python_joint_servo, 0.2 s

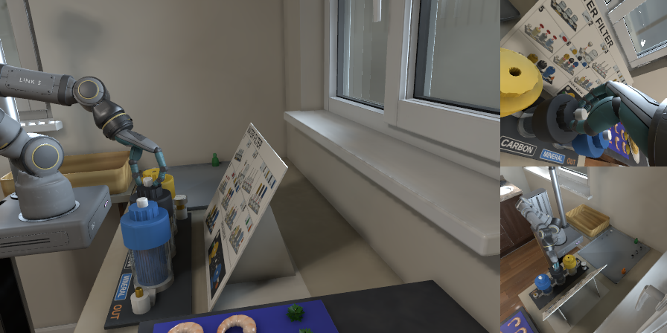R joints -43 -43 -63 130 -63 44 22, 362 -218 193, -4 -19 -98, 97 -26 1, 28, tips 12 19 105, 17 60 105, 3 59 106. Torso joints 502. Base. Camera 484 -1009 449, 12 95 -29, 99 -14 -5
arm.servo_j([-0.743, -0.747, -1.099, 2.268, -1.102, 0.763, 0.386])
arm.gripper.move(0.028)
arm.move_thumb(0.012, 0.019, 0.105)
arm.move_index(0.017, 0.060, 0.105)
arm.move_middle(0.003, 0.059, 0.106)
torso.move(0.502)
base.move(0.000, 0.000, 0.000)

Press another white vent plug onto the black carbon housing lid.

arm.servo_j([-0.749, -0.761, -1.104, 2.258, -1.088, 0.769, 0.373])
arm.gripper.move(0.032)
arm.move_thumb(0.012, 0.018, 0.105)
arm.move_index(0.017, 0.066, 0.106)
arm.move_middle(0.003, 0.060, 0.106)
